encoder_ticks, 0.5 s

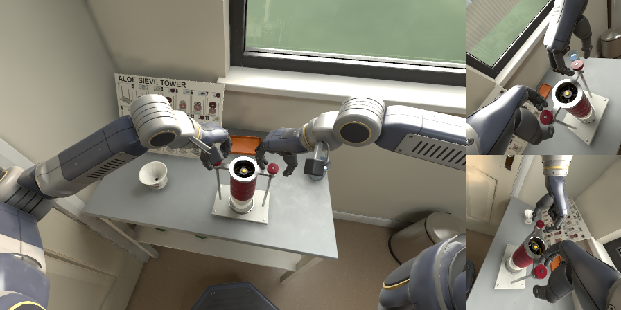R joints 66 97 -93 121 93 -47 4, 402 -139 245, 0 0 -100, 62 78 -1, 44, tips 11 14 124, 24 72 125, 6 73 125, -10 40 62, -22 40 55. L joints 31 70 -74 111 57 -79 30, 443 6 245, 0 0 -100, -73 68 0, 38, tips 16 -21 125, 24 -74 126, 6 -73 125, -10 -40 62, -22 -39 57. Torso joints 608. Base. Head -5 52. Camera 109 -8 683, 62 -5 -79, -9 -100 0
2795,3156,992,3420,3101,1511,2091,44,11,14,124,24,72,125,6,73,125,-10,40,62,-22,40,55,2397,2842,1204,3306,2693,1151,2385,38,16,-21,125,24,-74,126,6,-73,125,-10,-40,62,-22,-39,57,608,0,0,2048,1990,2635

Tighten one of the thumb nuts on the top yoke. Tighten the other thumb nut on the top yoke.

2800,3122,1005,3396,3159,1487,1959,38,15,20,124,24,73,125,6,73,126,-10,40,65,-22,40,59,2381,2844,1197,3322,2644,1119,2477,38,16,-21,125,23,-73,125,6,-74,125,-10,-40,65,-22,-39,59,609,0,0,2048,1990,2635
